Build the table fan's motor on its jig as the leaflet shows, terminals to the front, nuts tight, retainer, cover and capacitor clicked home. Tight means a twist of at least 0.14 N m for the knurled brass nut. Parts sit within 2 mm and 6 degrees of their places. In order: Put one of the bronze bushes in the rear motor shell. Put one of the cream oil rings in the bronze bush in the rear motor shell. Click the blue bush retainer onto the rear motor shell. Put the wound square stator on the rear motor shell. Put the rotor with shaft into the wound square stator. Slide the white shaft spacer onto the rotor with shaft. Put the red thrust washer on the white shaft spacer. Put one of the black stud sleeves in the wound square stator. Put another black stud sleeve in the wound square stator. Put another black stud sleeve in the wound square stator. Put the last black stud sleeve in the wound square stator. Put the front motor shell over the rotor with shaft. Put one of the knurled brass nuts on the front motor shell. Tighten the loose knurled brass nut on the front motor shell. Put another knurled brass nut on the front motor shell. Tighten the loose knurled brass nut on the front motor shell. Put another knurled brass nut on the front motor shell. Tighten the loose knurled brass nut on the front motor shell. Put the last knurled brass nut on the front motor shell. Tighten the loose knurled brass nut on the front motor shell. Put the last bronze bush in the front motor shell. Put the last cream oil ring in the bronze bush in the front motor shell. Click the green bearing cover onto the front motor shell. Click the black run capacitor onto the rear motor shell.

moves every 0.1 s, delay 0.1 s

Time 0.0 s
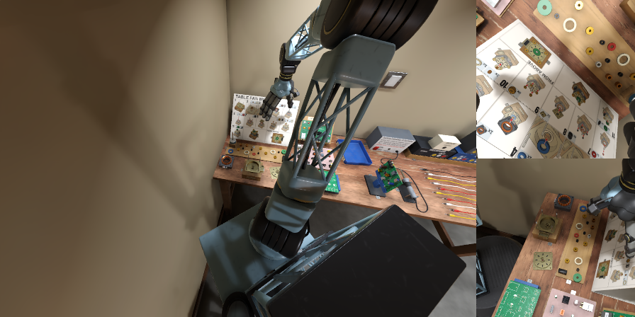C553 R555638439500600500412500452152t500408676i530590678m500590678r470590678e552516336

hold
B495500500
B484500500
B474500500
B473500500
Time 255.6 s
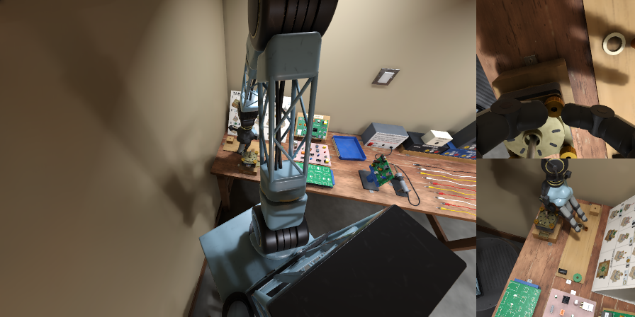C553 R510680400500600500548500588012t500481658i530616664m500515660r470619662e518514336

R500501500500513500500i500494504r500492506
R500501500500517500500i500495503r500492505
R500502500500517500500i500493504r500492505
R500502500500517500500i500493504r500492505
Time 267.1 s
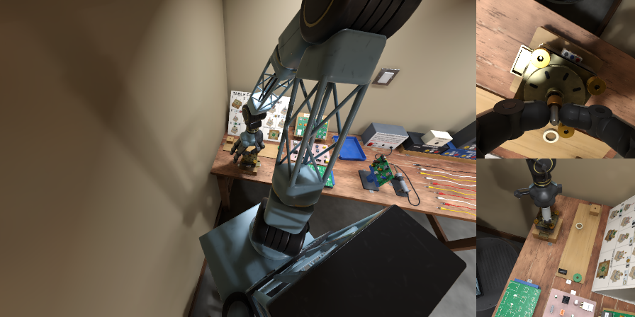C553 R516675390500600500402500478007t500483658i530594676m500513660r470599675e539511328

hold
R500500500
hold
Rt500512492i500501500m500482490r500501499
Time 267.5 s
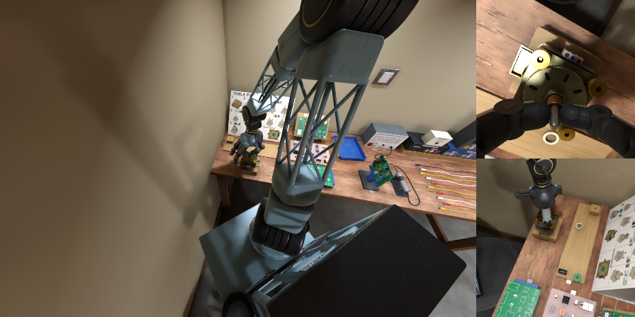C553 R516676390500600500402500478007t500483658i530594676m500513660r470599675e539511329

Rt500518488i500502500m500474483
Rt500519487i500501500m500473482r500500499
R500502500t500520487m500472481r500498501
R500504500r500496501
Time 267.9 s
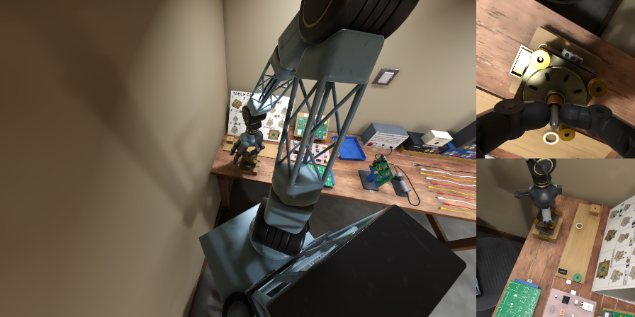C553 R516676390500600500402500478007t500483659i530596676m500513660r470599674e539511329

R500504500i500499500r500496502
R500504500
R500506500
R500507500
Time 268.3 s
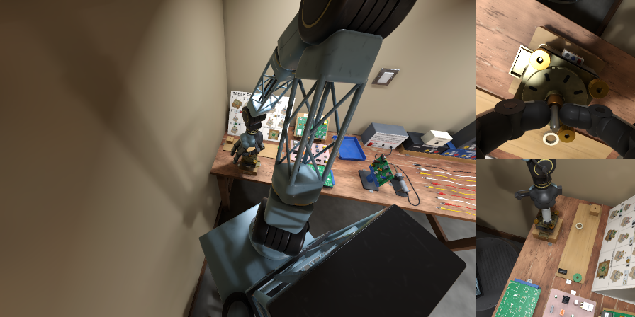C553 R515677390500600500403500478007t500484659i530594676m500514660r470595676e539511330

R500508499
R500509499
R500510500499500500500m500470480
R500510499
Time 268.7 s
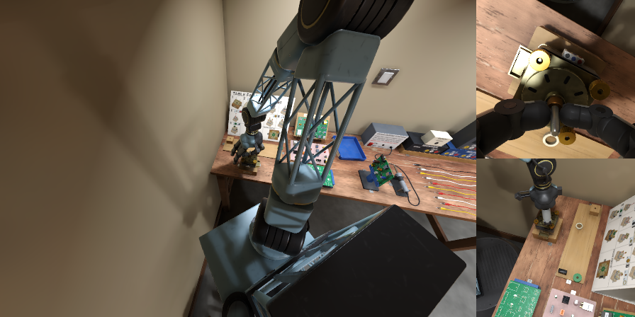C553 R515678390500600500403500478007t500483658i530594676m500514660r470595676e539512331

R500512499
R500511499
R500512499
R500514499
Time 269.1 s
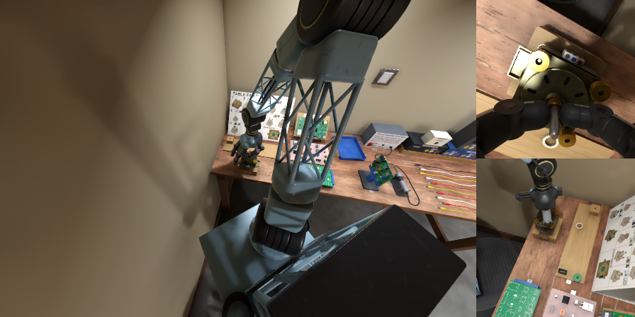C553 R515679390500600500403500478008t500483657i530594676m500514660r470595676e539512333

R500515499
R500516499t500519489m500470481
R500500500
hold
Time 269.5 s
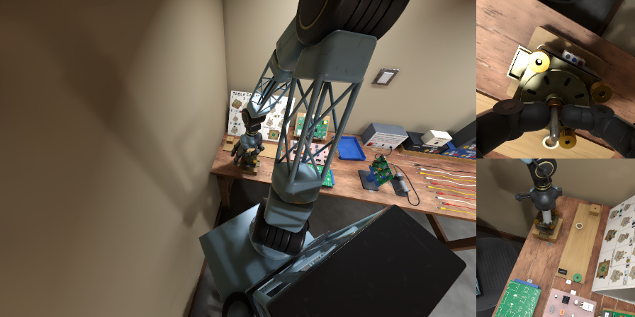C553 R515679390500600500403500478008t500483656i530594676m500514658r470595676e539513333

hold
hold
hold
hold
R500502499
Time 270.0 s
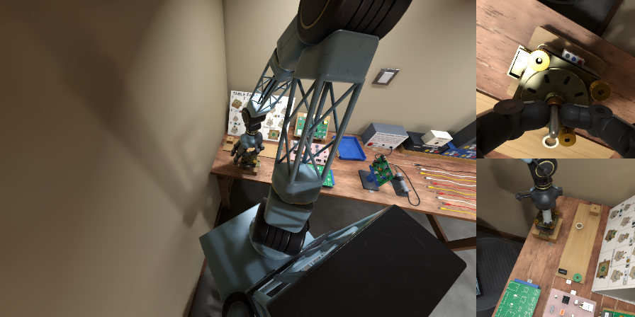C553 R515678390500600500403500478007t500483658i530594676m500513660r470595676e539512332

R500501499
R500501500
R500503500
R500504500
R500506500
R500508500
R500509500
R500511500
R500512500
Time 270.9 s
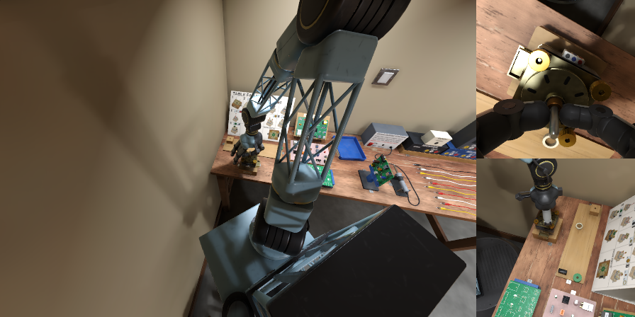C553 R515679390500600500403500478008t500483658i530594676m500514660r470595676e539512333

R500513500
R500515500
R499516500
R499517500
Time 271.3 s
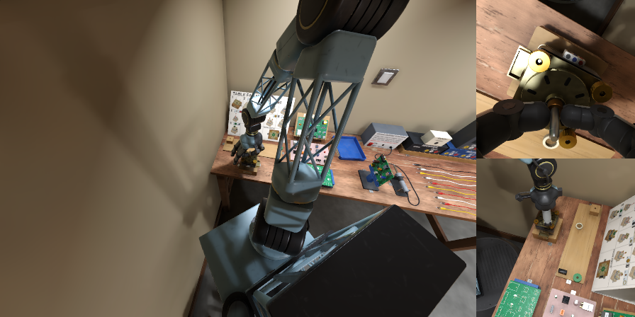C553 R515679391500600500403500478009t500483656i530594676m500515658r470595676e539513333

R500501501500500500500
hold
R500502500
R499503500
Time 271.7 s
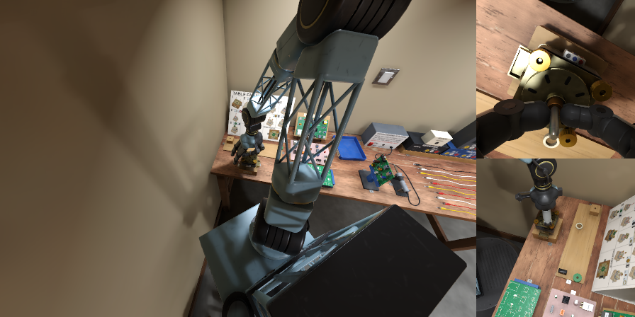C553 R516679390500600500402500478007t500483657i530594676m500514660r470595676e539512332

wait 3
R499505500
R499508499
R499511499
R499513499
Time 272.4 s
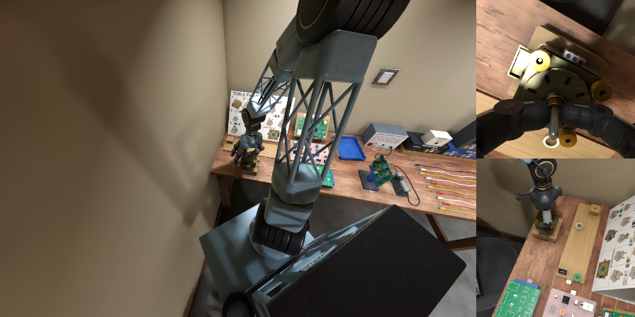C553 R515679390500600500402500478008t500483657i530594676m500514660r470595676e539512333

R499514500
R499515500
R499515500
R499516500
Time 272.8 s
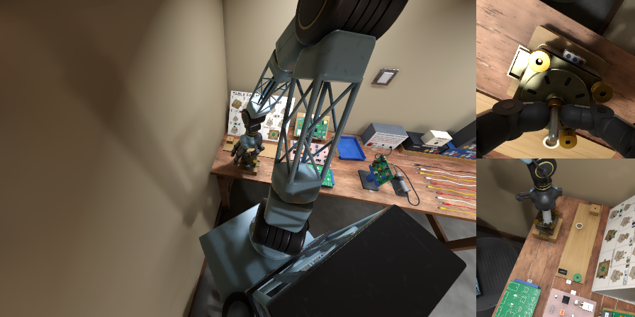C553 R515679391500600501403500478009t500483656i530594676m500514658r470595676e539513334

hold
hold
hold
R499502500
R499503500
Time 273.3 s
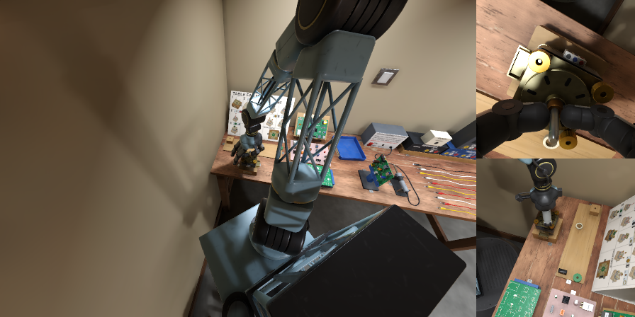C553 R515680391500600501402500478009t500483655i530594676m500515658r470595676e539513334

hold
hold
R499503500
R499501500
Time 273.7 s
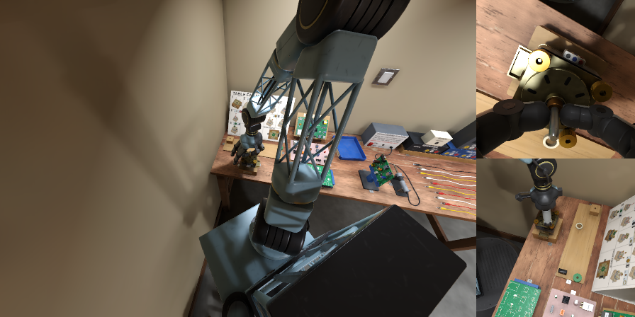C553 R515679390500600500402500478008t500483657i530594676m500514659r470595676e539512332

hold
hold
hold
R500500500
hold
hold
hold
R500500500
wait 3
Rt500514492m500478486
Rt500504498m500493497
Rt500499500m500500501
Rm500501500
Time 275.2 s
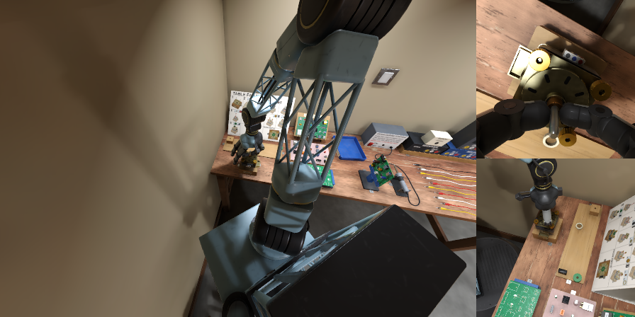C553 R515678390500600500403500478007t500483658i530594676m500514661r470595676e539512332

Rt500499500
Rt500498500m500502500
Rt500496500i500502499m500505500r500502499
Rt500492500i500513494m500509500r500512494
Rt500491500i500520489m500510499r500519490
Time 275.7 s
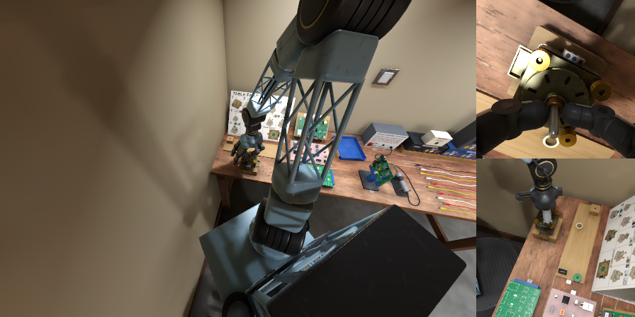C553 R516679390500600500403500478013t500480658i530596675m500517661r470596676e539512332

Rt500492500i500520488m500508500r500522486
Ri500516489m500505500r500517488
Ri500511491m500502500r500509492
Ri500507494r500508493
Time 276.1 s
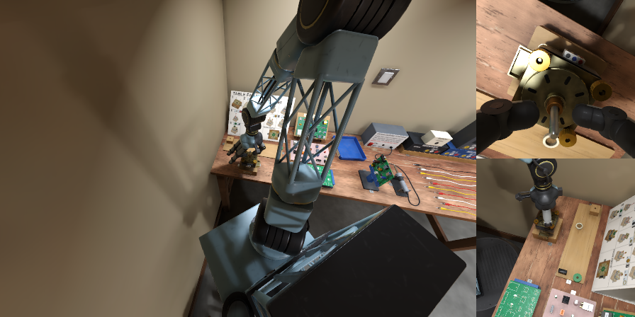C553 R516679390500600500403500478031t500472658i530619662m500526661r470618663e539512332

hold
R500497501i500503497
R498485507
R496477516
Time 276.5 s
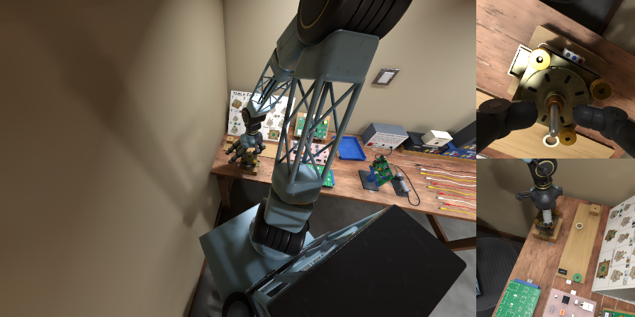C553 R515678390500600500403500478032t500471658i530620661m500526660r470624657e539512331

R493487532499498500500i500503497
R490505547499496501500i500503497
R488516554499496501500i500503497
R488518552500496500500i500507494
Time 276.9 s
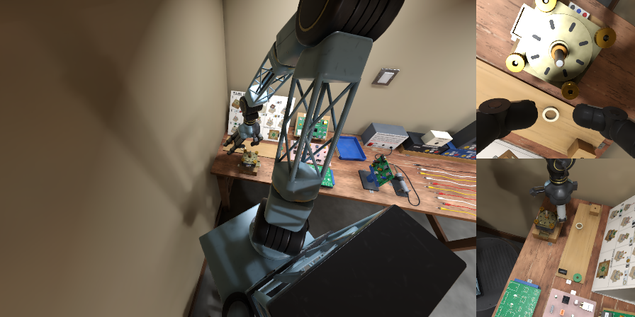C553 R512675405499600499403499474032t500471658i530618663m500526660r470624657e540514336

R489524547501496500500
R491533540501497500500i500508493
R495541525i500503497
R497544511
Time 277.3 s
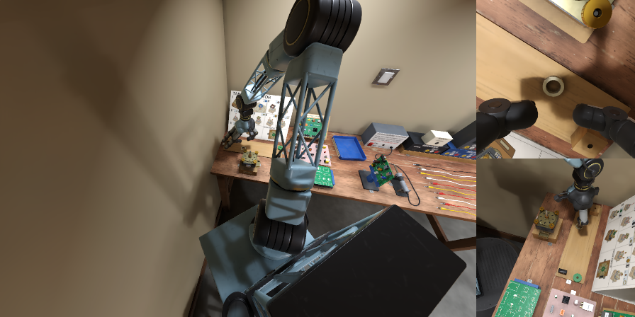C553 R508686424499600498405499470032t500471658i530625657m500526660r470624657e541527356

R499539502
R500529500
R500514499
hold
